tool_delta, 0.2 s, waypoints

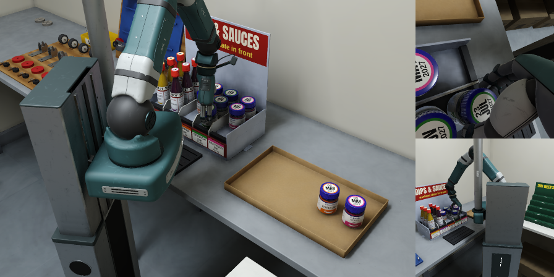R -17 818 1308, 2 92 38, -19 38 -90, 58, tips 15 10 124, 24 83 126, 6 84 126. Base. Camera 963, -2 58 81, 100 3 0

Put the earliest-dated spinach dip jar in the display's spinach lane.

R500500500500500500512t501493500i500506500m500506499
